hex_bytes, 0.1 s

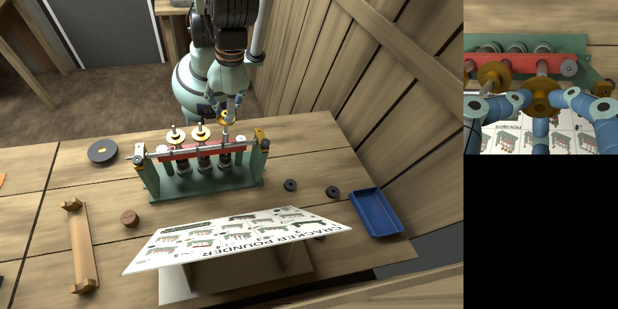R 2 413 415, -3 100 -3, 95 2 -32, 18, tips 0 -17 146, 14 9 145, -15 9 146. Base. Camera 685, 3 82 57, 100 -4 0

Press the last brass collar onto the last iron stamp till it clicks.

805800821800800800FA4800800800800800800800800800800800800
